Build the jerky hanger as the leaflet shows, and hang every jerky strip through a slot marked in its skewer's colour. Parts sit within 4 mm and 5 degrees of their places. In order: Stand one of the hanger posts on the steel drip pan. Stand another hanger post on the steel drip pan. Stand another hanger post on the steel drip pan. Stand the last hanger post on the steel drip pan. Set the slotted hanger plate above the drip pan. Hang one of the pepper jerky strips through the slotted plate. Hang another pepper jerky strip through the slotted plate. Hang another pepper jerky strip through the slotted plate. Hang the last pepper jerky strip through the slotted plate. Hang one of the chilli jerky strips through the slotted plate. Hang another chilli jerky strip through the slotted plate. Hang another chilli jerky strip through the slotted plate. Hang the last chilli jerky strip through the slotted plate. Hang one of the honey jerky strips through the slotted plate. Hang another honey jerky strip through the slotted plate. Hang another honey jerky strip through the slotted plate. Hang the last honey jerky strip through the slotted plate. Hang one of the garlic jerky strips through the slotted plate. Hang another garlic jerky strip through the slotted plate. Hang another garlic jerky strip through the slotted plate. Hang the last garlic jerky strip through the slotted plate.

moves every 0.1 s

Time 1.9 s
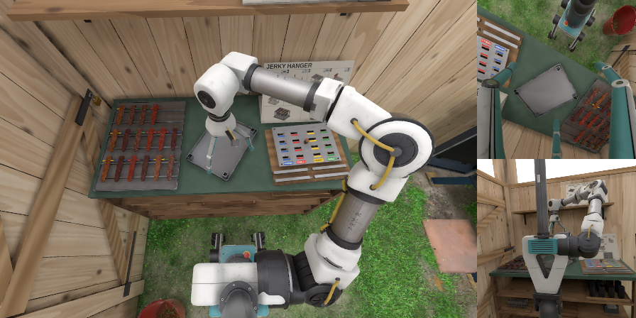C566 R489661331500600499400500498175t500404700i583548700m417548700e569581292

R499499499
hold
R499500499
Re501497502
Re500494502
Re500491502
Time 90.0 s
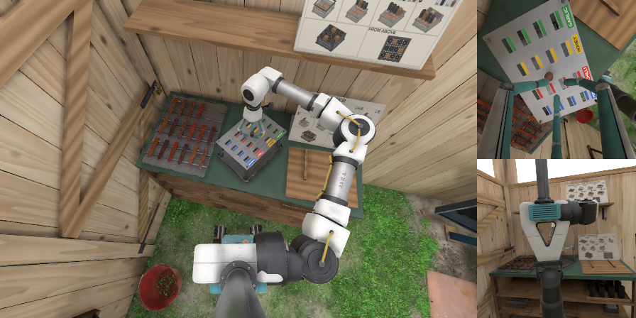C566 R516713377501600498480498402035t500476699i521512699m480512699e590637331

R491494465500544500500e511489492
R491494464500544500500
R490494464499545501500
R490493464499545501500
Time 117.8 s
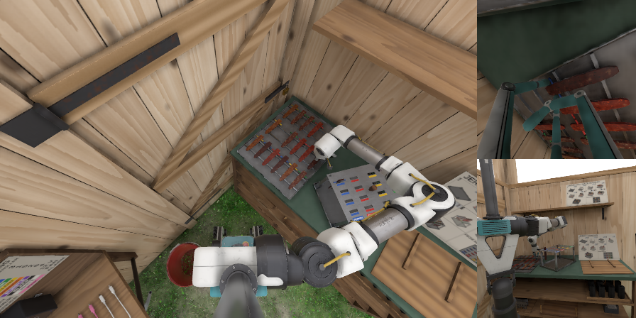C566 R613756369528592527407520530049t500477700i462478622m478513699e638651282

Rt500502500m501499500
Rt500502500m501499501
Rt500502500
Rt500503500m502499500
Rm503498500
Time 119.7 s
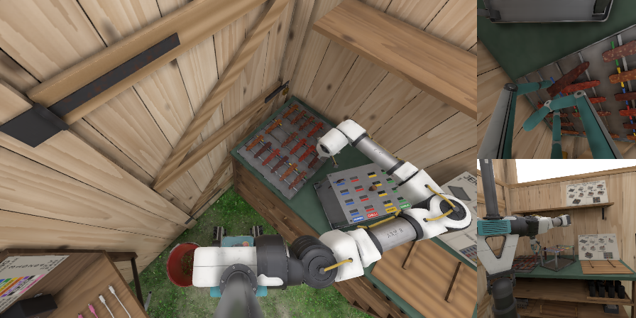C566 R606731363526591531405519524044t500481700i462478622m480512700e642648272

R486436473502488499500
R491436472502485499500
R496435472503483499500
R500435472504481498500
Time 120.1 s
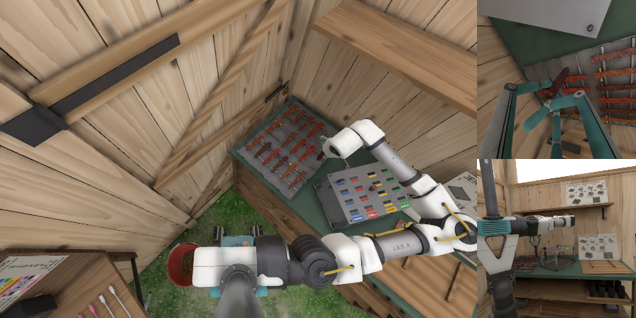C566 R602710354521590538402519508044t500482700i462478622m481511700e645650260

R504435471504480498500
R507438470504479498500
R510442467504478498500
R512449461504477498500e499535458
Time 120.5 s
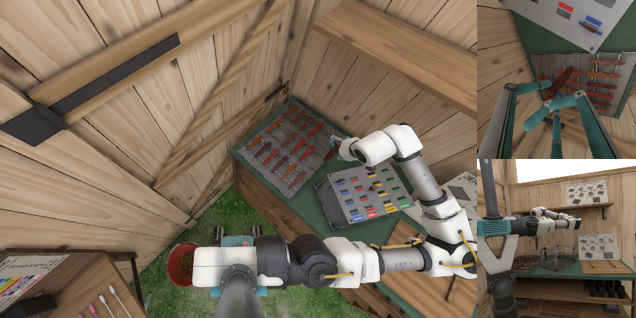C566 R604689346513588546403521486044t500481700i462478622m480512700e646655246

R514458454504477498500e496542457
R515468448505477499500e492552453
R516480443504477499500
R517490439504477499500e482551442
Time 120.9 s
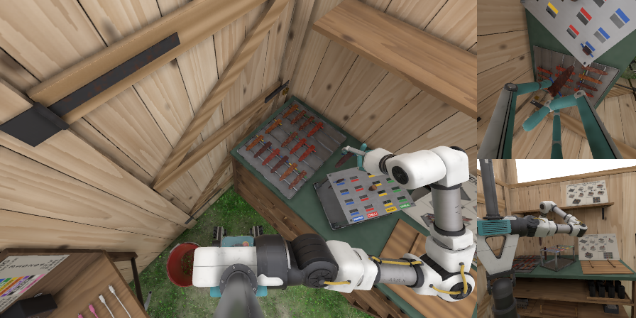C566 R609677330500585553411524462044t500481700i462478622m480512700e644670232

R517499440504478498500e476541436
R516507445504481498500e472531431
R512512455503485498500e472520437
R508516467502489499500e474512447
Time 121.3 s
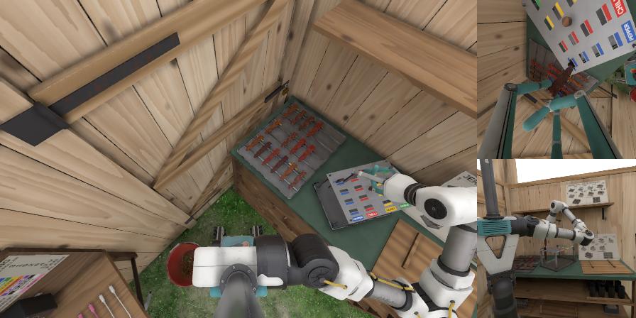C566 R614678312489582556422528444044t500481700i462478622m480512700e636682211

R505515481e480506461
R502512491500497500500
R500507497
R499504499
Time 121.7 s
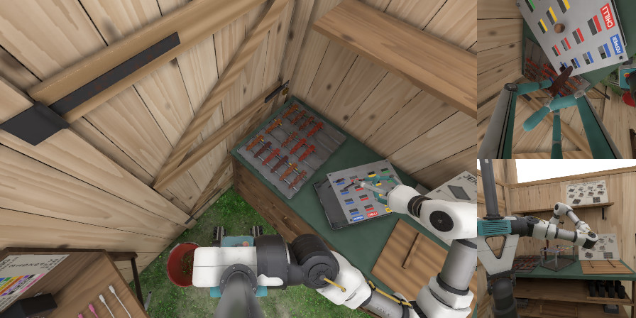C565 R615682307486581556426529440044t500481700i462478622m480512700e631683201

hold
hold
hold
hold
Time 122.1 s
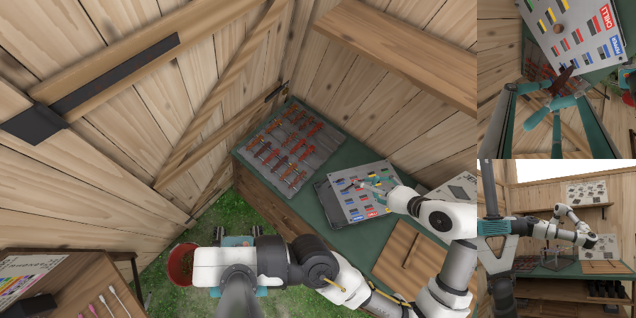C566 R615683307486582556426528439044t500481700i462478622m480512700e631683201

hold
R498499501
hold
R498499502
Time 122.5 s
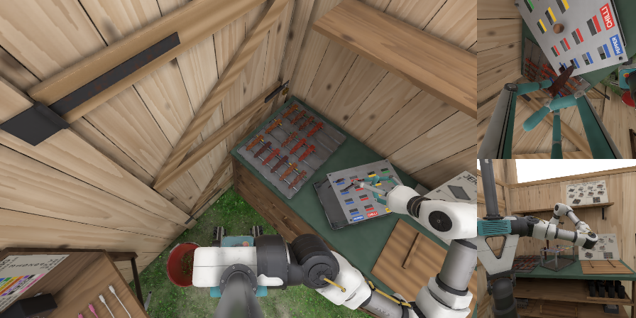C566 R615683307486582556426528439044t500481700i462478622m480512700e631683201

hold
hold
R499499500
hold
